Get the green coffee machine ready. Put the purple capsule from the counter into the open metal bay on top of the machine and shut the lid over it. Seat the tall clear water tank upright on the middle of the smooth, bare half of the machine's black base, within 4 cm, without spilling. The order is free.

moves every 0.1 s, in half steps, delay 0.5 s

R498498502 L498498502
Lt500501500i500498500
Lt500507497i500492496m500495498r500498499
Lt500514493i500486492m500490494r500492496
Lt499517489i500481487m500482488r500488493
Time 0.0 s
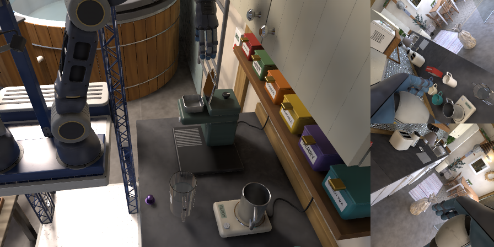C543 R415597344500600500514500401081t513490603i518589604m503590605r489590602e347569419 L515600436500600500486500599080t513510603i518411604m503411605r489410602e443573433

Lt500515488i500485489m500487490r500482487
Lt499509492i500490491m500491493r500487490
Lt501504495m500494495
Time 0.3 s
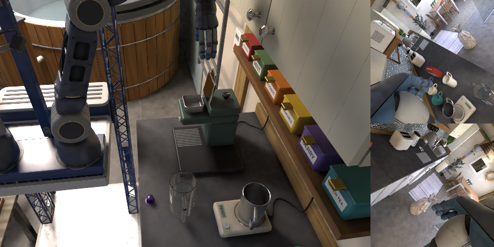C543 R415597344500600500514500401081t513490603i518589604m503590605r489590602e347569419 L515600436500600500486500599080t513511603i518411604m503410605r489410602e443573433

Lr500496497
hold
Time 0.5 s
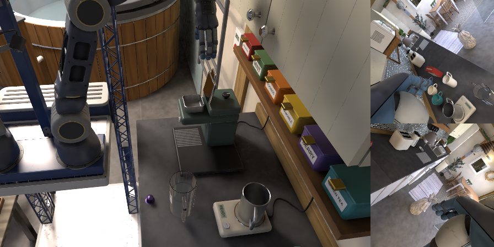C543 R415597344500600500514500401081t513490603i518589604m503590605r489590602e347569419 L515600436500600500486500599080t513519600i518404601m503404602r489405600e443573433

L498510498500498500500
L497526492500494500500
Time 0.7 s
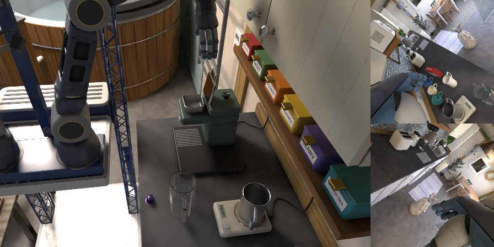C543 R415597344500600500514500401081t513490603i518589604m503590605r489590602e347569419 L515600436500600500486500599080t512529592i518393593m503394595r489395593e443573433

L494546483500490500500
L491566477500486500500
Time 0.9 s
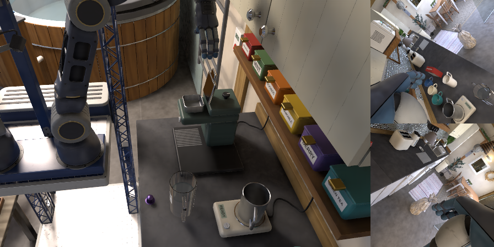C543 R415597344500600500514500401081t513490603i518589604m503590605r489590602e347569419 L515600436500600500486500599080t513531590i518390590m503391592r489391589e443573433

L489580471500484500500
L488588466500482500500
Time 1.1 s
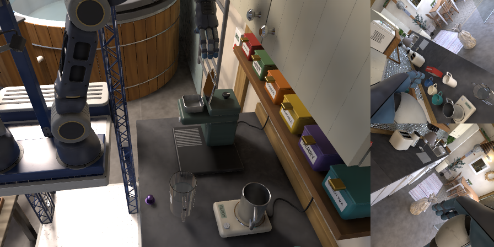C543 R415597344500600500514500401081t513490603i518589604m503590605r489590602e347569419 L515600436500600500485500599080t513531589i518390590m503389591r489389588e443573433

L488592464500482498500
L490594463500482498500
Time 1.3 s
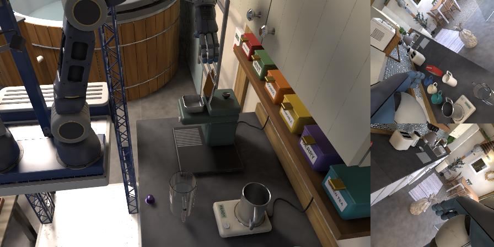C543 R415597344500600500514500401081t513490603i518589604m503590605r489590602e347569419 L515604434500600500483500598080t513531589i518390590m503389591r489389588e441573432

L490594463500482500500
L488592464500480500500
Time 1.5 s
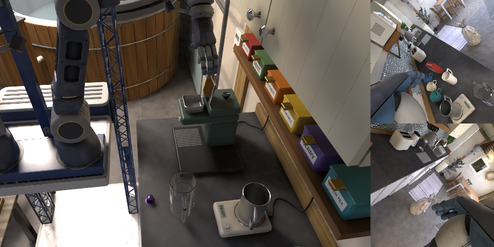C543 R415597344500600500514500401081t513490603i518589604m503590605r489590602e347569419 L514613431500600500477500597080t513531589i518390590m503389591r489389588e437572431

L488592464500480500500
L490592465500482500500
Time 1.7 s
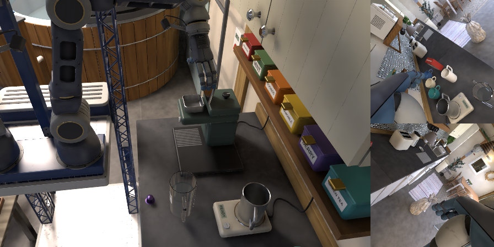C543 R415597344500600500514500401081t513490603i518589604m503590605r489590602e347569419 L513623427500600500470500595080t513531589i518390590m503389591r489389588e433571429

L490594465498482500500
L490594465498480498500
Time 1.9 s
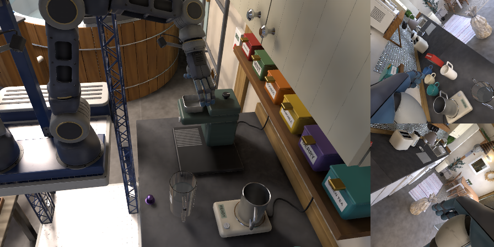C543 R415597344500600500514500401081t513490603i518589604m503590605r489590602e347569419 L512633423500600500464500593080t513531589i518390590m503389591r489389588e430570428

L490594463500480498500
L490592463500482500500
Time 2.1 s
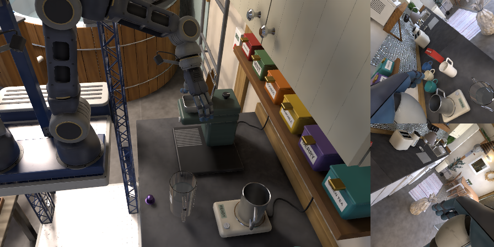C543 R415597344500600500514500401081t513490603i518589604m503590605r489590602e347569419 L511644419500600500457500590080t513531589i518390590m503389591r489389588e429570427

L490592465500484500500
L490594467500488498500e564518505
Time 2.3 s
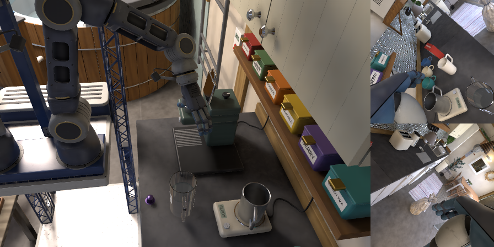C543 R415597344500600500514500401081t513490603i518589604m503590605r489590602e347569419 L510654415500600500451500587080t513531589i518390590m503389591r489389588e429570426

L489590471500494500500
L491580477
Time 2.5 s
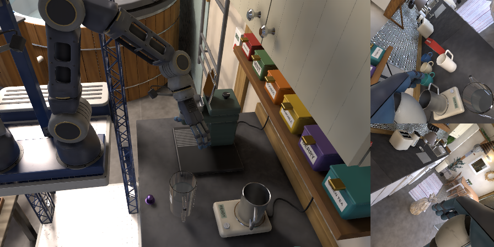C543 R415597344500600500514500401081t513490603i518589604m503590605r489590602e347569419 L509665410500600500444500583080t513531589i518390590m503389591r489389588e431570426

L494560481
L495540487500500498500
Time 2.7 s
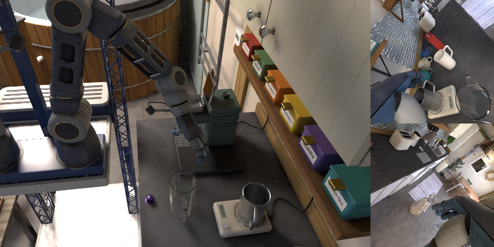C543 R415597344500600500514500401081t513490603i518589604m503590605r489590602e347569419 L508675406500600500439500579080t513531589i518390590m503389591r489389588e436571426

L499522494
hold
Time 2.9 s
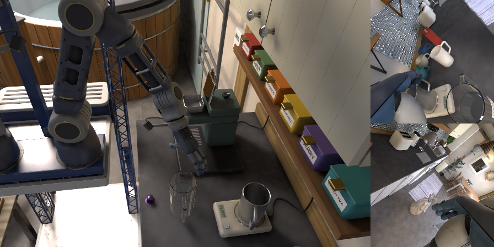C543 R415597344500600500514500401081t513490603i518589604m503590605r489590602e347569419 L507688402500600500436500576080t513531589i518390590m503389591r489389588e447574426

hold
hold
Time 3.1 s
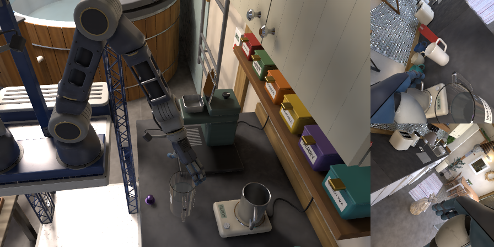C543 R415597344500600500514500401081t513490603i518589604m503590605r489590602e347569419 L506694400499600500436499576080t513531589i518390590m503389591r489389588e451576426

hold
L498498502
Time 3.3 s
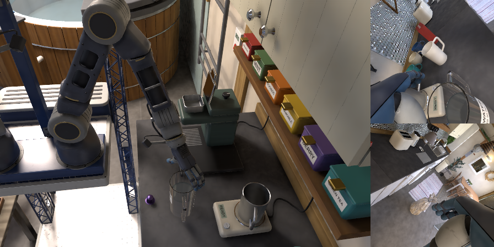C543 R415597344500600500514500401081t513490603i518589604m503590605r489590602e347569419 L506698398500600500436500576080t513531589i518390590m503389591r489389588e456578426

L498496502
hold
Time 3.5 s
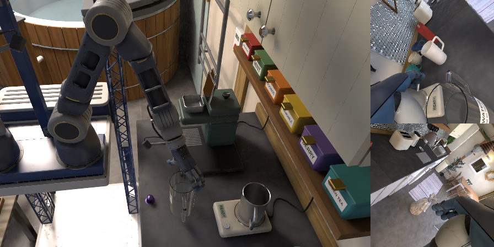C543 R415597344500600500514500401081t513490603i518589604m503590605r489590602e347569419 L506698398500600500436500576080t513531589i518390590m503389591r489389588e457579425

hold
L500500502t499500500i500502501m500501501r500502501
L500510500t499493507i500514510m500512509r500513509
L502522498t499488510
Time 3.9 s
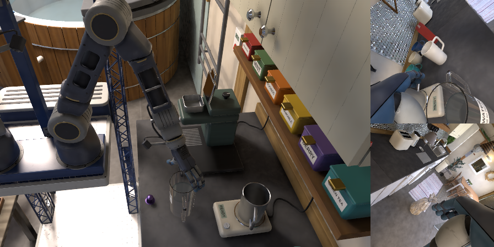C543 R415597344500600500514500401081t513490603i518589604m503590605r489590602e347569419 L506698398500600500436500576080t513531589i518390590m503389591r489389588e457579425

L500534498i500513509m500512509r500512509
L500538500i500513507m500512507r500511507
L500532502t501496502i500512506m500512506r500511505
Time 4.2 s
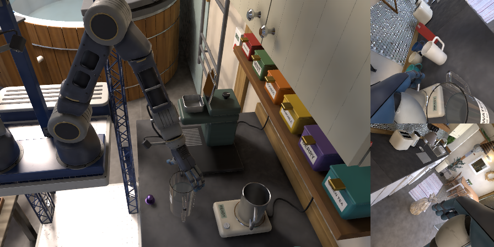C543 R415597344500600500514500401081t513490603i518589604m503590605r489590602e347569419 L506698398500600500435500576080t513531589i518390590m503389591r489389588e457578425

L500522502t500496502i500512504m500512504r500513503
L498512504t500494503i499500500m500511502r500511501
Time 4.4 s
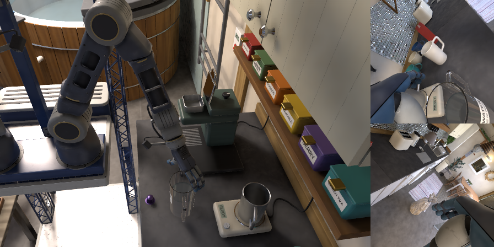C543 R415597344500600500514500401081t513490603i518589604m503590605r489590602e347569419 L506700398500600500436500576080t512528592i518396595m503395595r489395593e459580425

Lt500502499m500506500
Lt500504497i499501500m500501500r500501500
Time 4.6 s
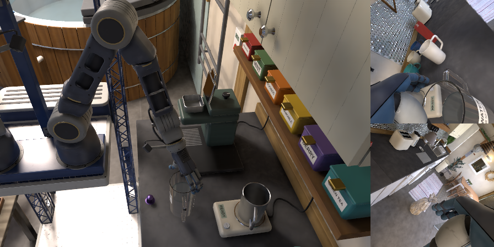C543 R415597344500600500514500401081t513490603i518589604m503590605r489590602e347569419 L506704398500600500436500576080t512520598i518404600m503402600r489402598e464582424

Lt501490503i500512504m500504501
Lt501474506i500518505m500509501
